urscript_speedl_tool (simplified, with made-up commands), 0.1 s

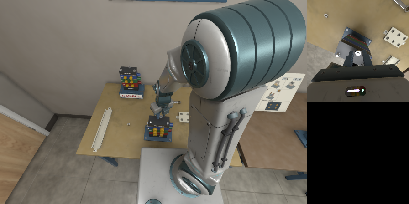R 42 588 341, -2 100 0, 88 2 48, 28. Base. Camera 809, 0 80 59, 100 0 0

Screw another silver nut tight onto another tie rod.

speedl(in_tool([0.037, 0.150, -0.086, -0.04, -0.03, 0.00]), a=5)
rq_move(190)
set_base([0.000, 0.000, 0.00])
